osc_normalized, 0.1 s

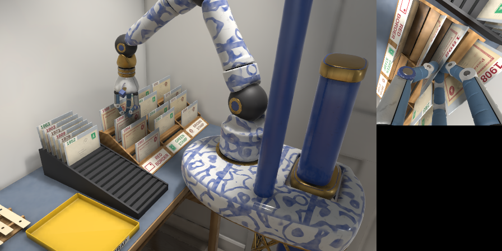R 510 4 184, 4 2 -100, 100 0 4, 0, tips 0 -10 147, 5 3 147, -6 4 146. Base. Camera -192 815 704, 42 -77 -47, -87 -49 3

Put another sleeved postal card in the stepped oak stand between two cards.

[0.008, 0.003, -0.031, 0.002, -0.056, -0.002, 1.00, 0.000, 0.000, 0.000, 0.000, 0.000, 0.000, 0.000, 0.000, 0.000, 0.000, 0.000, 0.000]
